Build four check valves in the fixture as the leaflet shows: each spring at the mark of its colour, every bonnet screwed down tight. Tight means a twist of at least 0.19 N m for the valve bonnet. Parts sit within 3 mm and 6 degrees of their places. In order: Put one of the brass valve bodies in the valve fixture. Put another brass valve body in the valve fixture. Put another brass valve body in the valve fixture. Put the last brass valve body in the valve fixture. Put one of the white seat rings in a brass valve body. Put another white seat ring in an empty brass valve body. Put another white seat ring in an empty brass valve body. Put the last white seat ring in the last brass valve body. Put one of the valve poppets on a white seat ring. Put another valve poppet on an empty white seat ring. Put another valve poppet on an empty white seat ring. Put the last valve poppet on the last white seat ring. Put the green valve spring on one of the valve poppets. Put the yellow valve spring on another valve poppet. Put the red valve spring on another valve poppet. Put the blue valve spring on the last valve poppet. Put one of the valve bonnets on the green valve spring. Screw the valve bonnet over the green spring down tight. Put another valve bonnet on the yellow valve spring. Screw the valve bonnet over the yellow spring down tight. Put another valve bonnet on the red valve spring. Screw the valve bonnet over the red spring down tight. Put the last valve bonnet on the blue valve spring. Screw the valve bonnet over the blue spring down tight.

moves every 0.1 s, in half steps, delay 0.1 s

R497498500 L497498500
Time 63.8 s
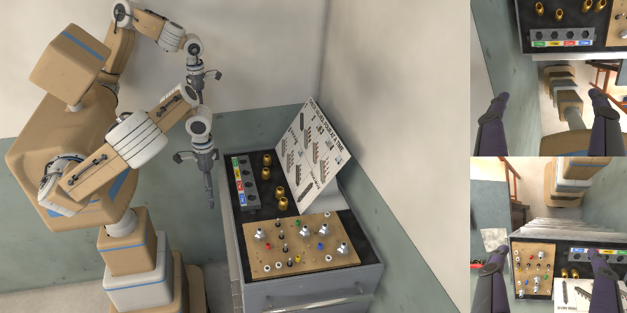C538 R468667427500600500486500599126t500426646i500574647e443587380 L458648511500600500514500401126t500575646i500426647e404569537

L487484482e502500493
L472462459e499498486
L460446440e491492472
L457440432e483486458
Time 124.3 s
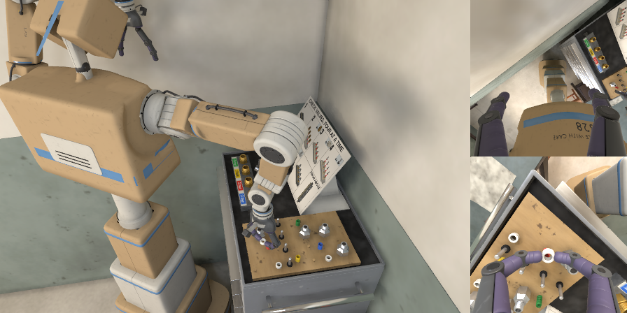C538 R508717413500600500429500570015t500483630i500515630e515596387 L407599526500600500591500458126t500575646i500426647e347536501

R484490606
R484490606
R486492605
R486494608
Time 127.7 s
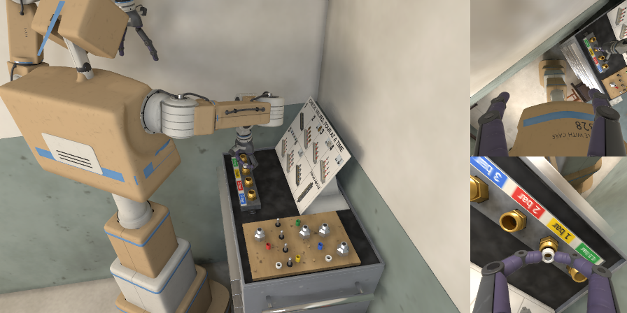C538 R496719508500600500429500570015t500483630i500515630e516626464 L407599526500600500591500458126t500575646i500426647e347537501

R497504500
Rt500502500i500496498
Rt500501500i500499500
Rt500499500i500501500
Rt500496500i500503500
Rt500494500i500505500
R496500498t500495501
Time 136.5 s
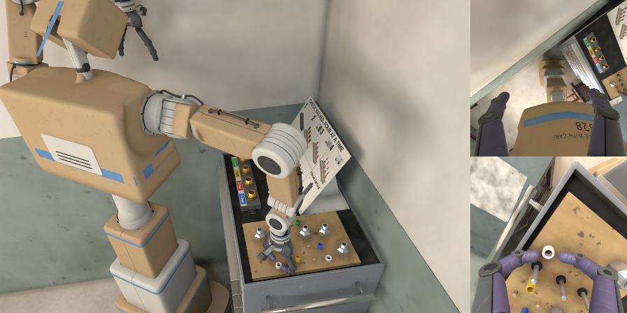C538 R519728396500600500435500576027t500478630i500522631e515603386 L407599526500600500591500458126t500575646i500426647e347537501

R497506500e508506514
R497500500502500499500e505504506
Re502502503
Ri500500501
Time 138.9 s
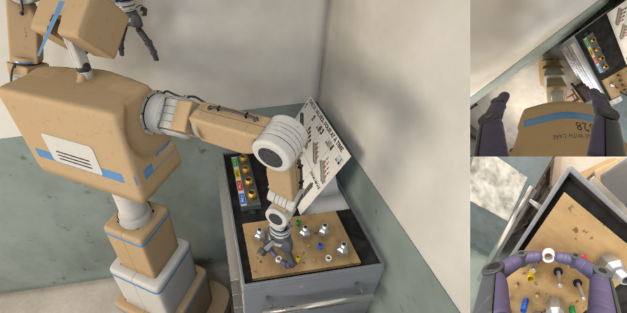C538 R519722398500600500435500576016t500483630i500516630e514598385 L407599526500600500591500458126t500575646i500426647e347537501

R478468584
R477476600
R478482604
R476486608
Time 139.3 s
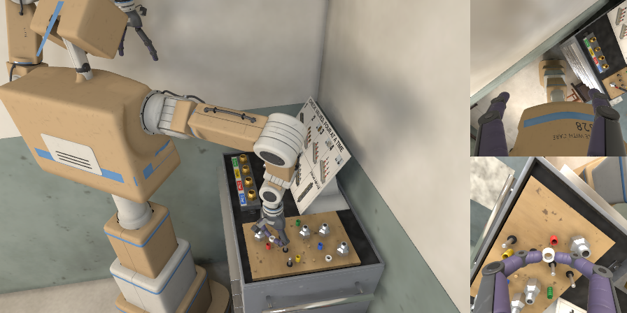C538 R515717415500600500435500576015t500483630i500515630e515597386 L407599526500600500591500458126t500575646i500426647e347537501

R474490609
R474492606
R474492609
R476494608
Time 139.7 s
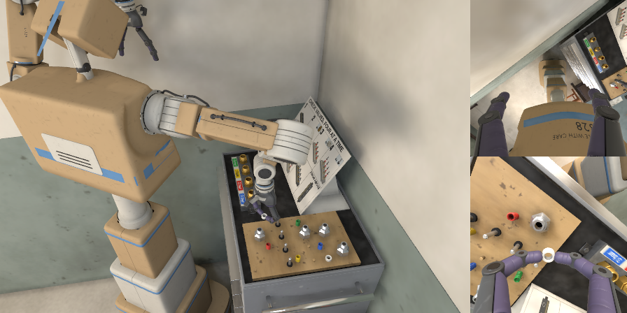C538 R510715438500600500435500576015t500483630i500515630e521606397 L407599526500600500591500458126t500575646i500426647e347537501

R474496606
R474498606e519546606
R473498607
R474498606
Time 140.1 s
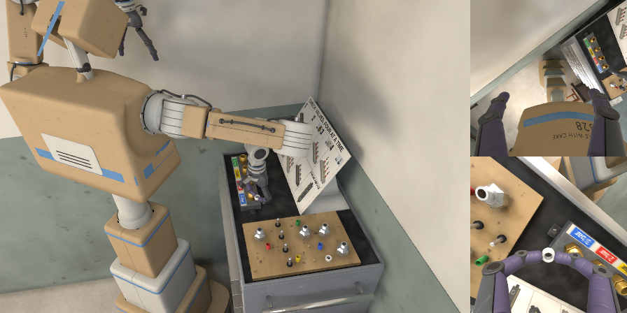C538 R506715460500600500435500576015t500483630i500515630e527618416 L407599527500600500591500458126t500575646i500426647e347537501

R474500606
R474502599
R479504586e484514586
R483508565e485500571
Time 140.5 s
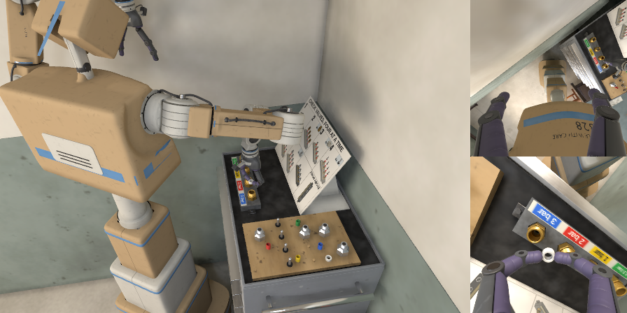C538 R501716482500600500435500576015t500483630i500515630e526624438 L407599527500600500591500458126t500575646i500426647e347537500

R488508544e487500550
R493508520
R496508505
R497504500
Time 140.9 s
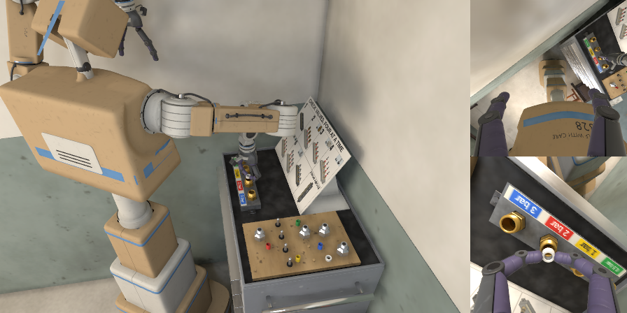C538 R499718490500600500435500576015t500483630i500515630e523625449 L407599527500600500591500458126t500575646i500426647e347536501

R496500498
hold
hold
hold
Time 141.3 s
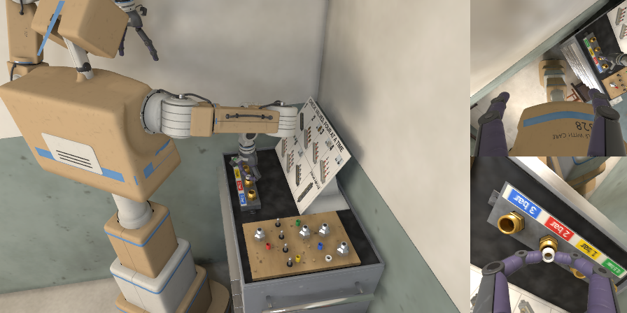C538 R499719490500600500435500576015t500483630i500515630e523625449 L407599526500600500591500458126t500575646i500426647e347536501

hold
hold
R498496497
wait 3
R497500500
R496502501
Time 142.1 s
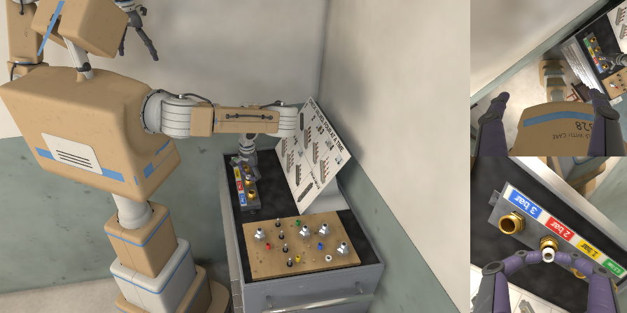C538 R499719489500600500435500576015t500483630i500515630e523625449 L407599526500600500591500458126t500575646i500426647e347536501

R496506501
R497506500
R499504498
R497502500i500497499
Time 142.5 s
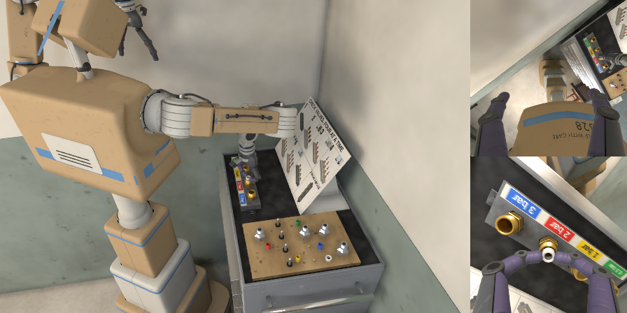C538 R499720490500600500435500576015t500483630i500515630e522626449 L407599526500600500591500458126t500575646i500426647e347536501

Rt500501500i500499500
Rt500498500i500501500
Rt500496500i500503500
Rt500495501i500505500
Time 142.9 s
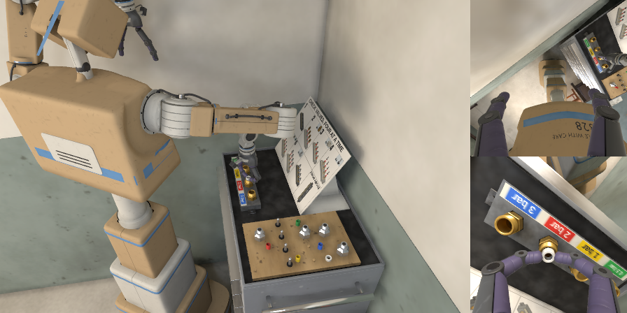C538 R499720490500600500435500576016t500483629i500516629e522626449 L407599526500600500591500458126t500575646i500426647e347536501

hold
Rt500496502i500504501
hold
Rt500496502
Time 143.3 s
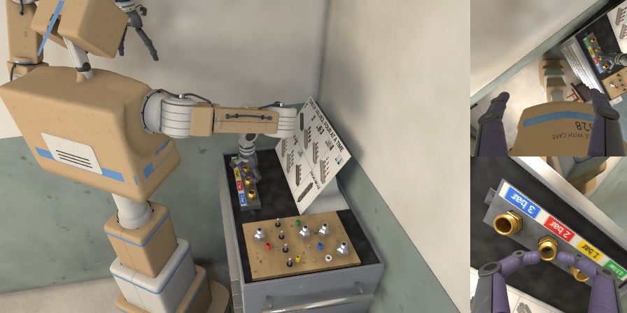C538 R499720490500600500435500576023t500480628i500520629e522626449 L407599527500600500591500458126t500575646i500426647e347536501

hold
Rt500496502
Rt500496503
hold
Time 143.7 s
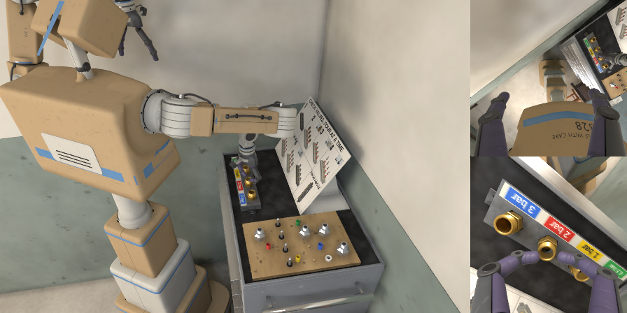C538 R499720490500600500435500576026t500479628i500521630e522626449 L407599526500600500591500458126t500575646i500426647e347536501

hold
R503484488
R513470473498496501500
R530466450500492500500t500501500
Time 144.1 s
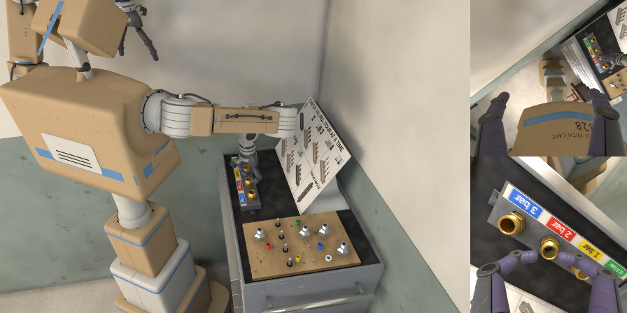C538 R500719489500600500435500576028t500476631i500521630e523626448 L407599527500600500591500458126t500575646i500426647e347536501

R547472425500490500500t500502499
R555482409500488500500i500501501
R557488405500486500500
R560490406500486500500
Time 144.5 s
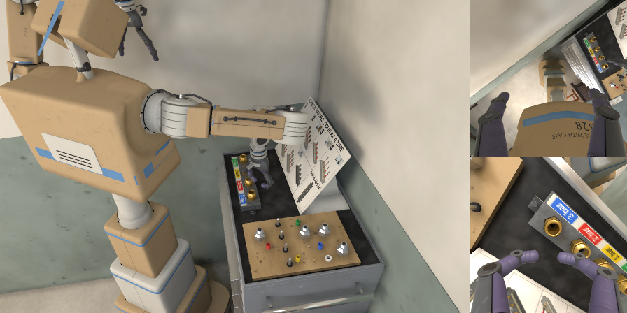C538 R510714473500600500429500571027t500477630i500521630e527620433 L407599526500600500591500458126t500575646i500426647e347536501

R560492406500486500500
R560494406500488500500
R560494406500488500500
R561496405500486500500
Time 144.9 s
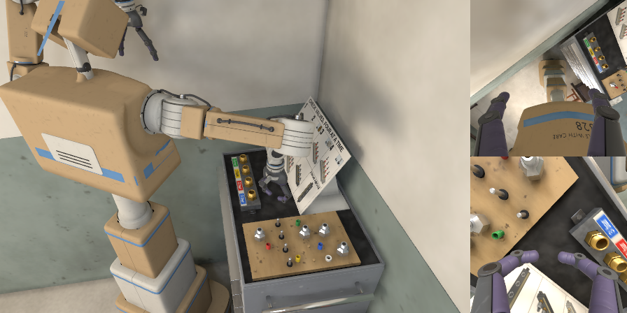C538 R523713454500600500423500564027t500477630i500521631e526614412 L407599526500600500591500458126t500575646i500426647e347536501

R563498403499486498500
R561500405499486498500
R558502404500486500500
R558504407500488500500
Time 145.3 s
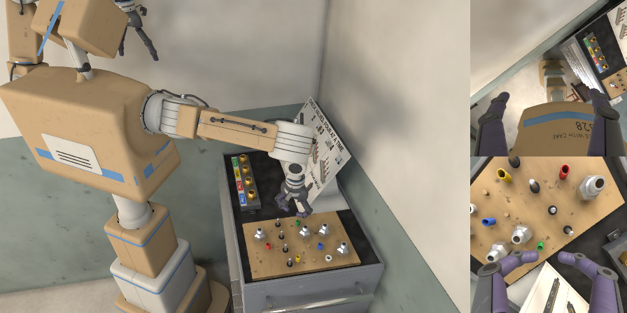C538 R537714435500600500417500556027t500477630i500521631e522607398 L407599526500600500591500458126t500575646i500426647e347536501

R561506405502488499500
R560508406500486497500e494500485
R560512406499486498500
R552518416499488498500
